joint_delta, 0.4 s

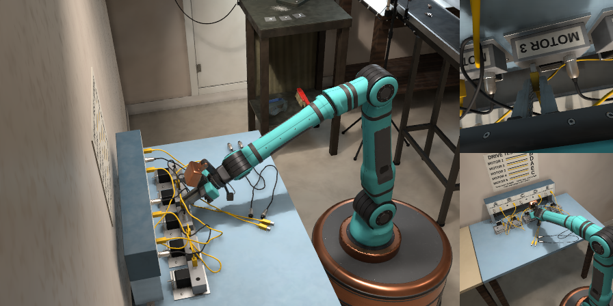R joints -3 3 111 -41 11 44, 845 17 79, 84 -8 -53, 9 100 -1, 12. Base. Camera 1071 1379 1283, -22 -77 -59, -95 31 -4

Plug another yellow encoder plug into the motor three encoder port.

R499504508452491549488 B500500500
